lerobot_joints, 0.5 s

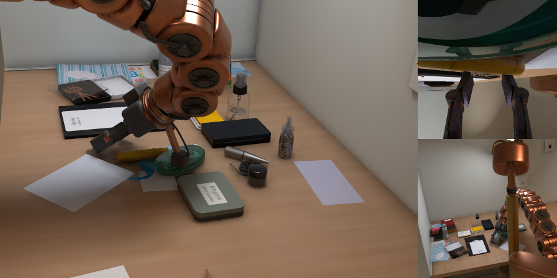R joints -50 22 2 13 33 33 41, 258 503 770, -77 1 -64, -1 -100 0, 41. Torso joints 485. Camera 833 -217 1236, -41 79 -45, 87 49 5
{"j1.pos": -50.3, "j2.pos": 22.3, "j3.pos": 2.1, "j4.pos": 12.9, "j5.pos": 33.1, "j6.pos": 32.8, "j7.pos": 41.2, "grip.pos": 42, "t1.pos": 484.7}

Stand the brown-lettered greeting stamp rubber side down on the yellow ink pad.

{"j1.pos": -50.8, "j2.pos": 16.8, "j3.pos": -3.0, "j4.pos": 17.9, "j5.pos": 29.9, "j6.pos": 25.5, "j7.pos": 47.6, "grip.pos": 35, "t1.pos": 484.6}
